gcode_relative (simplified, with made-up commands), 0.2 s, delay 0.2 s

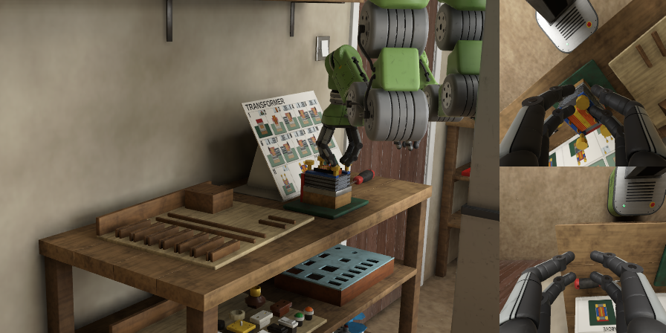R 332 -504 135, 0 0 -100, 0 100 0, 22, tips 18 -19 147, 18 19 147, -18 19 147, -18 -19 146. L 356 -116 146, 0 1 -100, 64 77 1, 22, tips 19 19 147, 18 -19 146, -18 -19 147, -18 19 147. Base. Camera -513 1476 536, 57 -79 -22, -81 -59 2

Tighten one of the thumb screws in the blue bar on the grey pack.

T1 G91 G1 X0.0 Y0.0 Z0.0 A0.0 B0.0 C0.0 S22.6
T2 G91 G1 X0.5 Y0.9 Z0.6 A0.2 B0.0 C23.8 S22.2
